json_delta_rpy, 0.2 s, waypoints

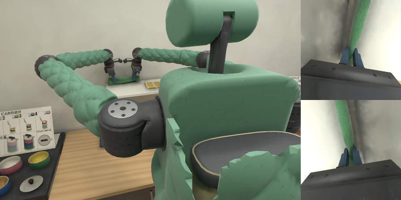R 1041 145 424, 28 20 -94, 95 8 30, 13. L 1033 294 427, 30 -15 -94, -95 -7 -29, 13. Base. Camera -357 246 850, 90 -15 -41, -17 -98 -2

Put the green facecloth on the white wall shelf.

{"right": {"position": {"x": 6.4, "y": 0.2, "z": -1.1}, "rotation": {"roll": -0.1, "pitch": -0.7, "yaw": -0.1}, "grip": 0.09}, "left": {"position": {"x": 7.1, "y": 0.0, "z": 0.1}, "rotation": {"roll": 0.2, "pitch": -1.0, "yaw": 0.3}, "grip": 0.10}, "base": {"forward": 0.0, "left": 0.1, "turn_left": 0.0}}
